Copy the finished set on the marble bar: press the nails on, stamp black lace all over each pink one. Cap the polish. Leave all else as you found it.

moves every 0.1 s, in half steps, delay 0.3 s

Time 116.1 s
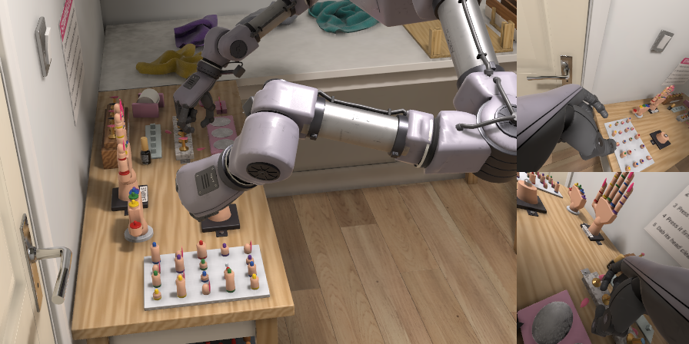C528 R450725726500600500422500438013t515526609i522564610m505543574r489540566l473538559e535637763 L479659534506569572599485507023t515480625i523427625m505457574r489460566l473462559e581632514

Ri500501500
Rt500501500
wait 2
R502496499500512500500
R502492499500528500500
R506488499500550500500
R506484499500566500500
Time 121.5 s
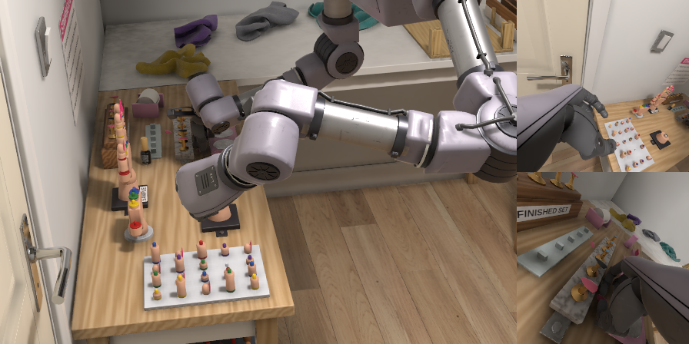C528 R452738723500600500484500599001t515534608i522555609m505544567r489540559l473538554e536672709 L479659534506569572599485507023t515480625i523427625m505457574r489460566l473462559e581632514

R501446490507436505500
R500444488510420506500m500501499r500501499l500501499
R500448488511412507500
R498456485509412508500
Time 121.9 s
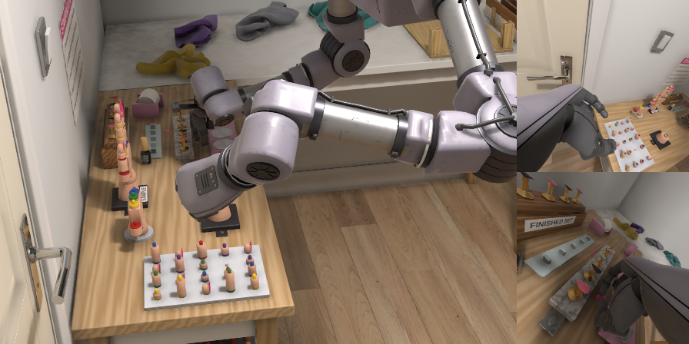C528 R453731723499600502470498596001t515534608i522555609m505544564r488541557l473539552e541671711 L479659533506569572599485507023t515480625i523427625m505457574r489460566l473462559e581632514

R497470471508418509500
R497484458505420509500
R498506460502424511500
R497524474500428512500
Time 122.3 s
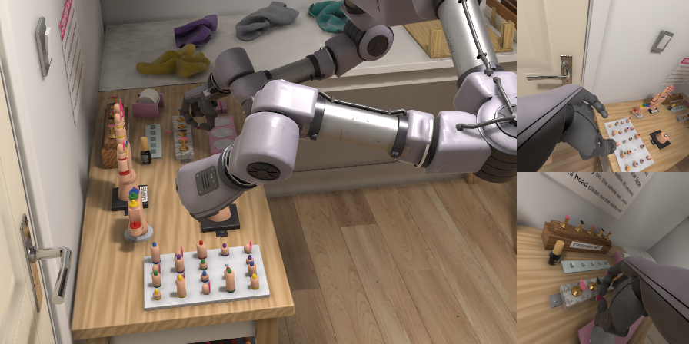C528 R452720720492599507422489562001t515534608i522555609m505545563r488542556l472540551e555665721 L479659534506569572599484507023t515480625i523427625m505457574r489460566l473462559e581632514

R498526485501442509500
R498520492499460505500
R494510501498470501500
R490504515501468497500
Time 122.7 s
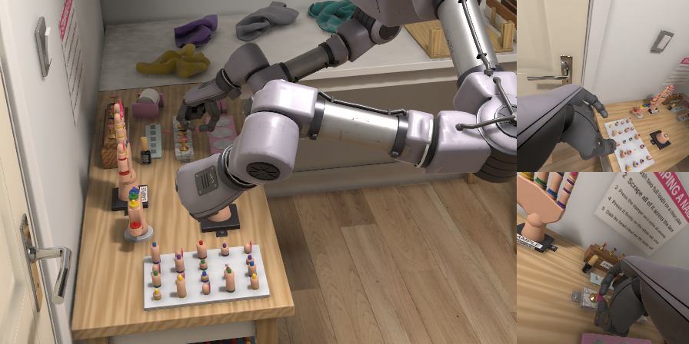C528 R451720712482598503402482511001t515534608i522555609m505545563r488542556l472540551e560659731 L479659533506569572599484507023t515480625i523427625m505457574r489460566l473462559e581632514

R485498527501458495500
R480498534502448492500
R478498538504444491500
R478498534505446493500
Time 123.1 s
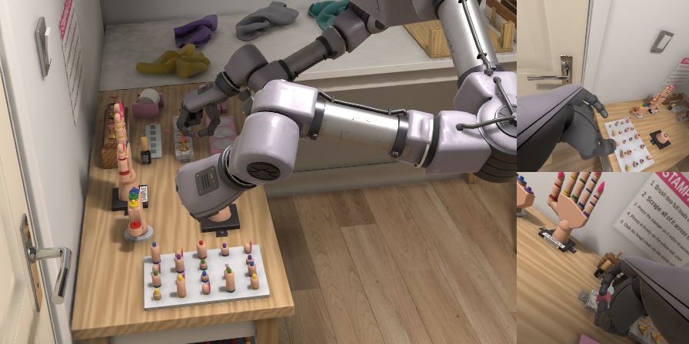C528 R450723712480598498403480485001t515534608i522555609m505545563r488542556l472540551e557655739 L479659533506569572599484507023t515480625i523427625m505457574r489460566l473462559e581632514

R481498532503446494500
R483498531502450492500
R480496534504444491500
R475496537507436492500
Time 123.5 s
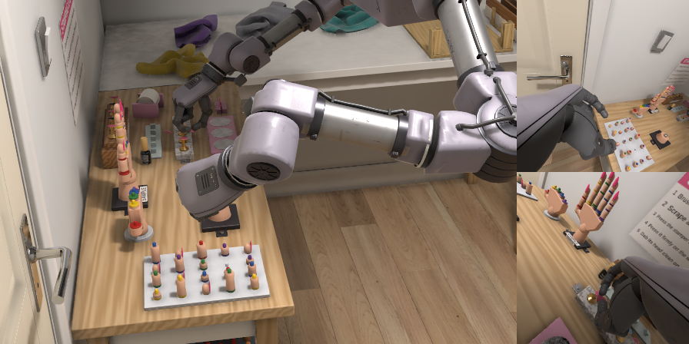C528 R446723720487599494416486448001t515534608i522555609m505545563r488542556l472540551e541643758 L479659534506569572599485507023t515480625i523427625m505457574r489460566l473462559e581632514

R474494538509428495500
R473494541509422495500
R474496543508424493500
R480504530506442494500
